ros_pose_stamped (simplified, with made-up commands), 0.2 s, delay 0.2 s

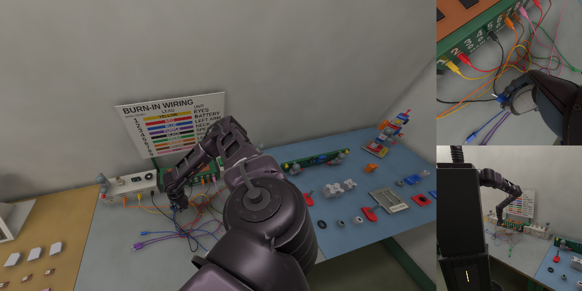R 407 -229 102, 39 49 -78, -51 -58 -63, 6, tips 12 29 105, 20 48 106, 5 49 105, -8 36 47, -18 35 43. Base. Head -60 46. Camera 91 -73 795, 35 -60 -72, -87 -50 0
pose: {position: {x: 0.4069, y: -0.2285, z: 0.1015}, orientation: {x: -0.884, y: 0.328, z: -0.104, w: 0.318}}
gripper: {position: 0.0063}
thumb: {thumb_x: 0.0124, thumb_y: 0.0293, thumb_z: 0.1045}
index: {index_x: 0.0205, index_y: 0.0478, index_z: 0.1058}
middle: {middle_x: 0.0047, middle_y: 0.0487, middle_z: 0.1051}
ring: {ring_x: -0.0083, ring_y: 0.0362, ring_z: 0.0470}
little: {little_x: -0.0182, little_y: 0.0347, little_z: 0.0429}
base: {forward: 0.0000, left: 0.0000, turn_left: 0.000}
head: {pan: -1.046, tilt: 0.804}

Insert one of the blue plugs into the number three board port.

pose: {position: {x: 0.3958, y: -0.2622, z: 0.0640}, orientation: {x: -0.814, y: 0.420, z: -0.161, w: 0.368}}
gripper: {position: 0.0000}
thumb: {thumb_x: 0.0154, thumb_y: 0.0467, thumb_z: 0.0980}
index: {index_x: 0.0185, index_y: 0.0382, index_z: 0.1018}
middle: {middle_x: 0.0049, middle_y: 0.0408, middle_z: 0.1011}
ring: {ring_x: -0.0084, ring_y: 0.0361, ring_z: 0.0469}
little: {little_x: -0.0179, little_y: 0.0347, little_z: 0.0429}
head: {pan: -1.044, tilt: 0.805}
